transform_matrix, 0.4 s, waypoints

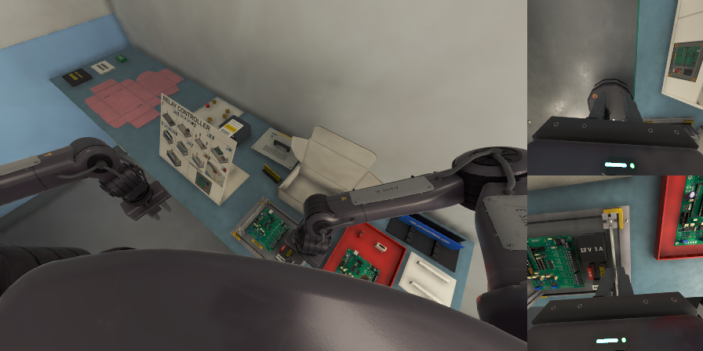R 253 -83 65, 0 1 -100, -49 -87 0, 12. L 289 382 147, 0 0 -100, 80 -60 0, 30. Base. Head 10 58. Camera 122 14 742, 52 9 -85, 17 -99 0
right matrix: 0.873 -0.487 -0.003 0.253 -0.487 -0.873 0.006 -0.083 -0.006 -0.003 -1.000 0.065; gripper: 0.012
left matrix: 0.597 0.802 -0.001 0.289 0.802 -0.597 -0.004 0.382 -0.004 0.002 -1.000 0.147; gripper: 0.030
base: 0.000 0.000 0.000
head: 0.173 1.011

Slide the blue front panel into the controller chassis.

right matrix: 0.788 -0.616 -0.003 0.266 -0.616 -0.788 0.004 -0.123 -0.005 -0.001 -1.000 0.115
head: 0.172 1.011
